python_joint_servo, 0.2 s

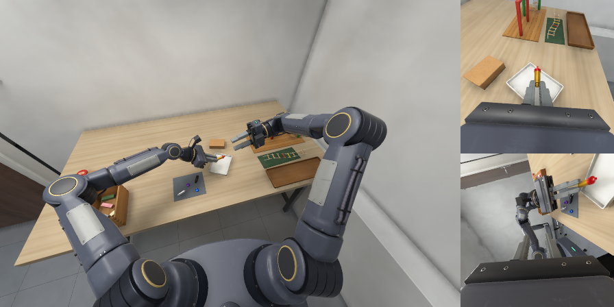R joints 11 41 3 81 49 90 157, 490 -94 219, -24 95 -21, -13 -25 -96, 32. L joints 37 70 65 95 -53 34 140, 544 -1 68, 20 -77 -61, -97 -25 0, 9. Torso joints 424. Camera 51 -11 675, 65 -9 -76, -14 -99 0
right.servo_j([0.201, 0.722, 0.058, 1.420, 0.847, 1.574, 2.739])
right.gripper.move(0.032)
left.servo_j([0.641, 1.230, 1.138, 1.663, -0.917, 0.597, 2.441])
left.gripper.move(0.009)
torso.move(0.424)

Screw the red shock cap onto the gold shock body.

right.servo_j([0.200, 0.722, 0.058, 1.420, 0.848, 1.573, 2.740])
left.servo_j([0.618, 1.233, 1.112, 1.648, -0.926, 0.584, 2.454])
left.gripper.move(0.000)
